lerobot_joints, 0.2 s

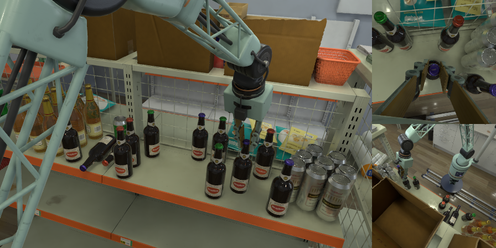R joints 55 25 94 5 41 -13, 539 -698 1183, 24 -25 -94, -71 -70 0, 28. Torso joints 91. Base. Camera -146 -315 1668, 85 -20 -49, -21 -98 4
{"j1.pos": 55.3, "j2.pos": 24.9, "j3.pos": 94.0, "j4.pos": 5.2, "j5.pos": 41.3, "j6.pos": -13.1, "grip.pos": 16, "t1.pos": 90.6, "forward.pos": 0.0, "left.pos": 0.0, "turn_left.pos": 0.0}

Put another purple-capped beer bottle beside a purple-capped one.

{"j1.pos": 53.6, "j2.pos": 24.6, "j3.pos": 92.9, "j4.pos": 4.1, "j5.pos": 42.5, "j6.pos": -10.5, "grip.pos": 0, "t1.pos": 90.8, "forward.pos": 0.1, "left.pos": 0.2, "turn_left.pos": 0.0}
